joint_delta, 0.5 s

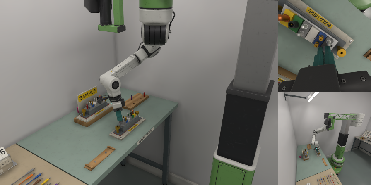R joints 63 68 -129 117 -127 76 25, 557 -11 889, -10 -9 -99, -69 72 0, 6. Torso joints 608. Base. Camera -170 939 1614, 48 -77 -43, -85 -53 -1

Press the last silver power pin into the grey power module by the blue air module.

R497490491483491490496494 B500500500
